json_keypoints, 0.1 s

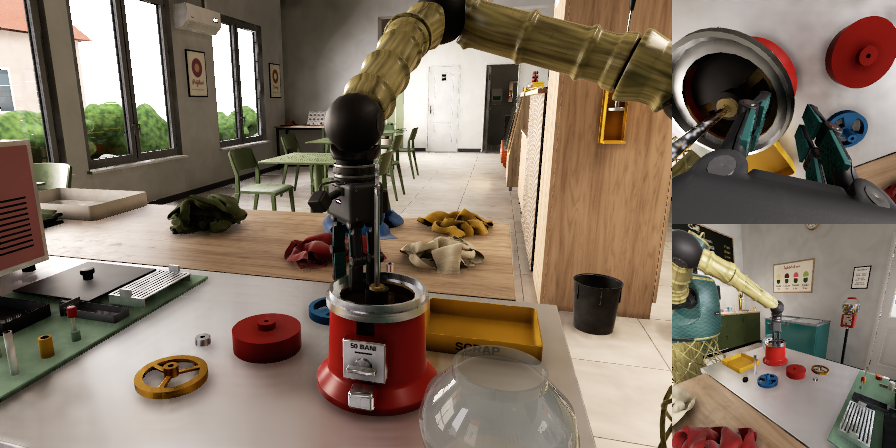R 727 -198 156, 0 0 -100, 23 -97 0, 44. Base. Camera 903 513 415, -19 -95 -24, -98 20 -2
{"arm": {"points": [727.1, -197.8, 276.2, 719.2, -167.2, 156.1, 734.2, -229.6, 156.4]}, "base": [0.0, 0.0, 0.000]}

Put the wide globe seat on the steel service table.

{"arm": {"points": [726.6, -197.6, 274.1, 718.9, -166.9, 154.0, 733.9, -229.3, 154.2]}, "base": [0.1, 0.1, 0.000]}
